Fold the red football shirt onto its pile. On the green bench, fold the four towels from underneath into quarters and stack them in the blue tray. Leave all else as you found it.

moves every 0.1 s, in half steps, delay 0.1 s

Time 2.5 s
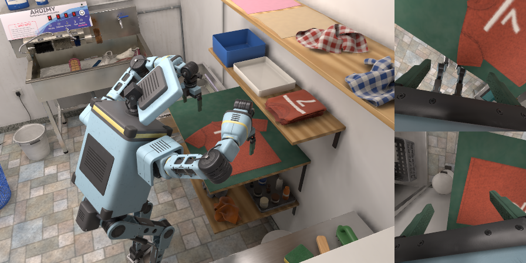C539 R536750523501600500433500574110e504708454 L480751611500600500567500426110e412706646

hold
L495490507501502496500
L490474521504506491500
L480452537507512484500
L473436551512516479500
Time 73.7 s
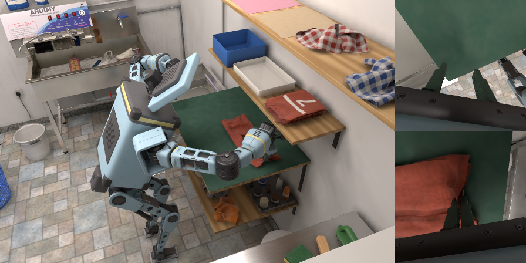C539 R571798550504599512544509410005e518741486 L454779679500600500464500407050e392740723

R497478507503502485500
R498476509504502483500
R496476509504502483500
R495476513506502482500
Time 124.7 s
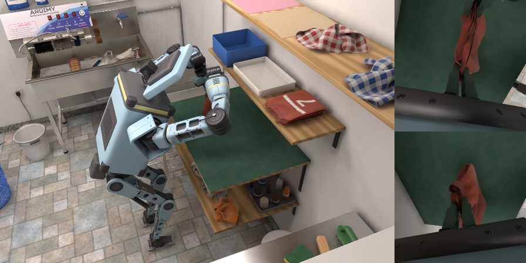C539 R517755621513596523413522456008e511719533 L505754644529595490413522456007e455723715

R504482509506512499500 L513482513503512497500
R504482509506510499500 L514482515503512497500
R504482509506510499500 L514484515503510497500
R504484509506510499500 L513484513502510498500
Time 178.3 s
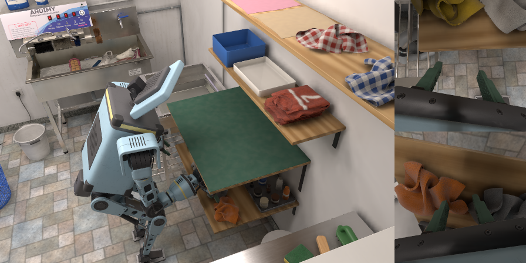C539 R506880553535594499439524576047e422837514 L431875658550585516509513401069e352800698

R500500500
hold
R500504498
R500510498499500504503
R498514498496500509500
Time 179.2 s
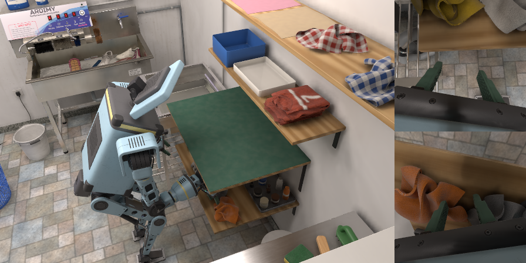C539 R505884553527596496436521574050e425837515 L431875658550585516509514401069e352800698

R498518498496498509503
R498518500498498509500
R500518500497500507500
R502518500497500507500
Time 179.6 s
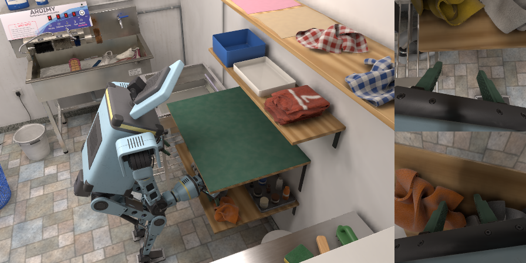C539 R505888553521598494434518573053e428837516 L431875658550585516509514401069e352800698

R500516500497500507500
R500514500
R500514500499500504500
hold
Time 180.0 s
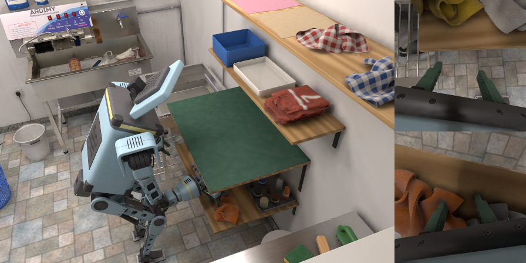C539 R505890553517598493433517573052e430836518 L431875658550585516509514401069e352800698

hold
hold
R502510498500500498494
R503508495497500497489
R505508493
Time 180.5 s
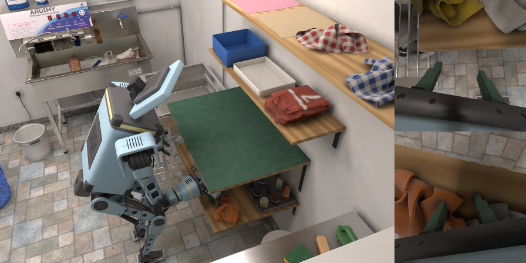C539 R505890553515599493433516573051e431836518 L431875658550585516509514401069e352800698

R505506493497500497494
R506508490
R506506492497500497494
R508508490
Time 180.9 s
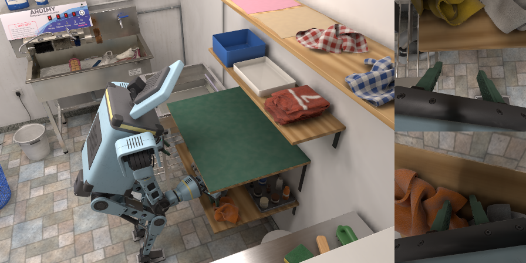C539 R506890552517598491433518572036e431836518 L431875658550585516509513401069e352800698

R505506493497502497494
R506506492
R505506493498500498495
R505506493498500498500
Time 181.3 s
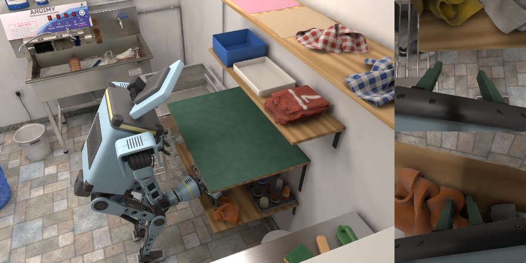C539 R507890551519598489434521572024e431836517 L431875658550585516509513401069e352800698

R503506493498500498494
R505506493498500498500
R503506493498500498493
R506506490498500500493
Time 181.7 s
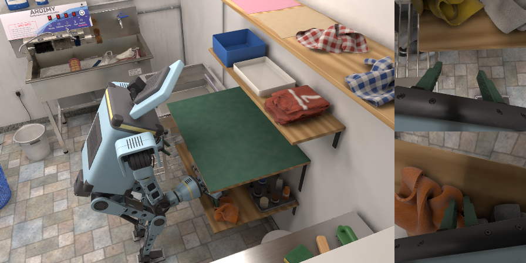C539 R508890550521597488434523572013e431836517 L431875658550585516509514401069e352800698

R503510493500500502500
R503510493
hold
R501510496500500500490
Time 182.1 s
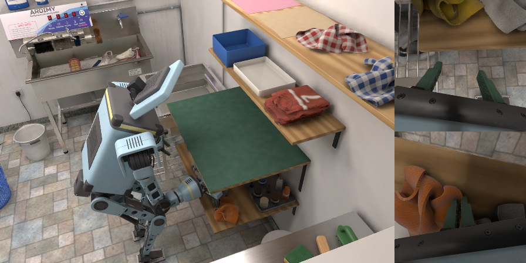C539 R509890549521597487434524572005e432836516 L431875658550585516509513401069e352800698

hold
hold
hold
hold
R492502492503502497500
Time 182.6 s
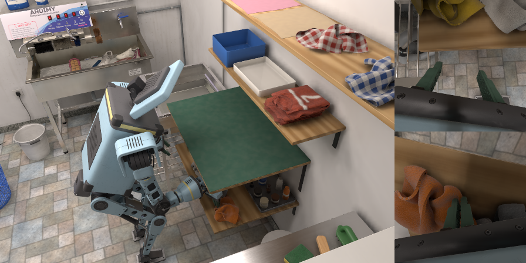C539 R509890549521597488434524572004e432836516 L431875658550585516509513401069e352800698

R483492487507500494500
R469480482510500492500
R463470480513502487500
R456470477515502486500
